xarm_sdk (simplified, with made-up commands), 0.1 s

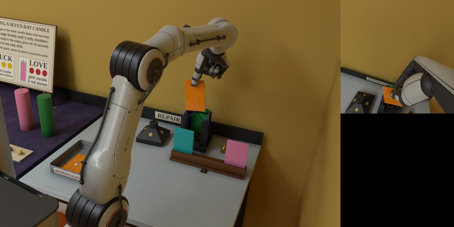R 741 96 1167, -3 39 -92, 100 8 0, 0, tips 21 56 176, 23 75 178, 9 65 89, -14 60 80, -31 60 72. Base. Camera -410 -451 1667, 77 44 -45, 51 -86 4
arm.set_servo_cartesian([741.4, 96.3, 1167.4, 180.0, -23.3, 94.7])
arm.set_gripper_position(0)
arm.move_thumb(21.3, 55.7, 176.2)
arm.move_index(23.3, 75.4, 177.8)
arm.move_middle(9.4, 64.6, 89.0)
arm.move_ring(-14.0, 60.4, 80.0)
arm.move_little(-31.2, 59.8, 72.4)
base.move(0.0, 0.0, 0.0)

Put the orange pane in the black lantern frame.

arm.set_servo_cartesian([740.5, 101.1, 1148.3, 179.7, -23.7, 94.8])
arm.move_thumb(22.5, 68.5, 171.4)
arm.move_index(25.3, 62.7, 173.0)
arm.move_middle(9.4, 64.6, 88.7)
arm.move_ring(-14.2, 60.7, 79.9)
arm.move_little(-30.6, 59.8, 72.3)
base.move(0.0, -0.1, 0.0)
